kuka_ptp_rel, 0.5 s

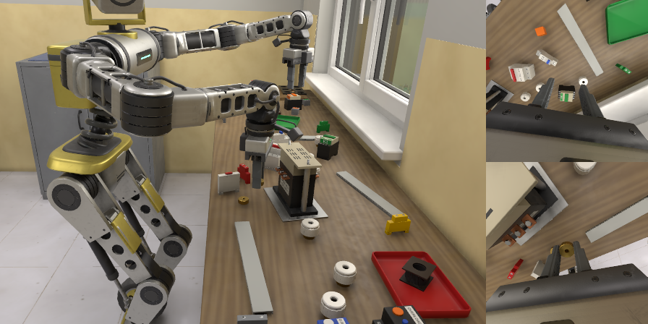R joints 84 48 -90 102 85 -87 -119, 447 -205 96, 0 0 -100, -11 -99 0, 25. L joints 94 43 -78 71 88 -105 -11, 535 299 231, 0 0 -100, 63 77 0, 48. Torso joints 371. Base. Camera 490 -1053 502, -9 92 -39, 99 11 3

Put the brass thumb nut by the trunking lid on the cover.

R: PTP_REL {A1 7.18, A2 -10.58, A3 4.88, A4 -20.58, A5 4.70, A6 -9.49, A7 -17.91}
R: GRIP(0.5)
L: PTP_REL {A1 -0.50, A2 0.22, A3 -0.10, A4 0.45, A5 -0.13, A6 0.53, A7 0.17}
SET_torso({t1 4.9})
